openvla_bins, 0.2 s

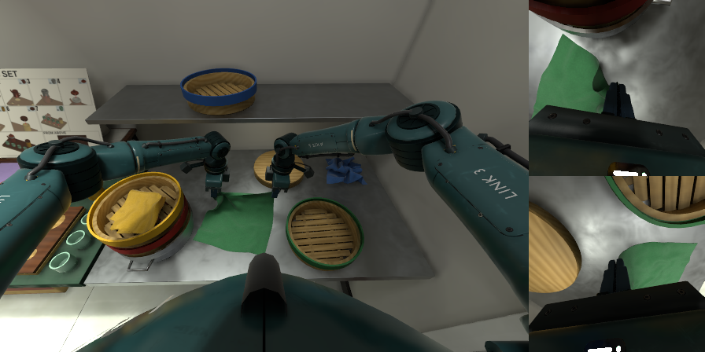R 36 61 686, -14 70 71, 1 71 -70, 2. L -175 59 682, -20 69 70, -9 -72 69, 3. Base. Head 0 46. Camera 614, 0 -70 -72

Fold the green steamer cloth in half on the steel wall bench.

128 128 129 128 128 128 0 128 128 129 128 128 128 10 128 128 128 128 128
